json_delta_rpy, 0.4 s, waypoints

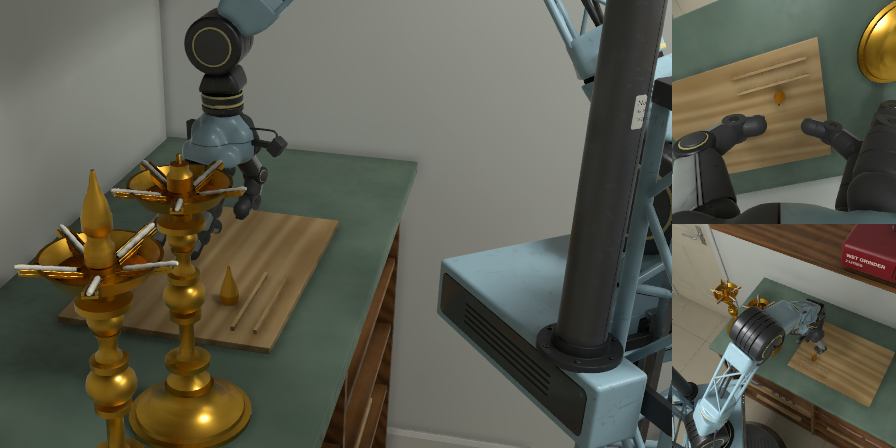R 515 394 159, -3 -1 -100, -56 83 0, 42, tips 0 -34 158, 30 122 159, 0 32 160, -30 125 157. Base. Camera -689 796 756, 81 -39 -43, -42 -91 3

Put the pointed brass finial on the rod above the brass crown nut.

{"arm": {"position": {"x": 11.3, "y": -2.9, "z": -106.0}, "rotation": {"roll": 1.0, "pitch": -1.7, "yaw": 5.8}, "thumb": {"thumb_x": 0.0, "thumb_y": -0.3, "thumb_z": 0.1}, "index": {"index_x": 0.0, "index_y": 3.2, "index_z": -3.1}, "middle": {"middle_x": 0.0, "middle_y": 0.1, "middle_z": -0.1}, "ring": {"ring_x": 0.0, "ring_y": -0.1, "ring_z": 0.1}}, "base": {"forward": -0.1, "left": 0.0, "turn_left": 0.0}}
